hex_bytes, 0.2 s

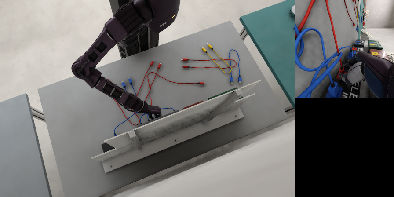R 32 1161 244, 28 69 -66, 91 3 42, 1, tips 13 30 103, 13 50 105, 5 37 53, -9 36 47, -19 36 43. Base. Camera 2058, -2 95 30, 100 2 0

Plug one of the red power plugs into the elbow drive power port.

8027FE7FC800800800FFF7F97318617C691C892800800800800800800800800800800800800
